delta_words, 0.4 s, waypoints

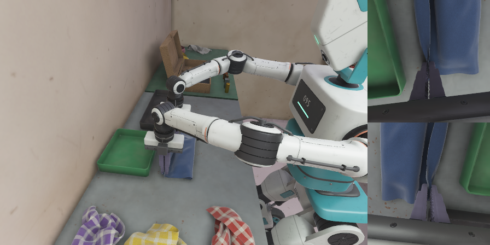R -18 610 734, -1 100 0, -99 -1 11, 8. L -46 611 533, 0 100 0, 99 0 -11, 4. Base. Camera 624, 2 58 81, 100 -4 0

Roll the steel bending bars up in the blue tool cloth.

R right 3 up 6 tipaway 0 close 2 L right 2 up 7 near 1 tipaway 0 close 4 B500500500
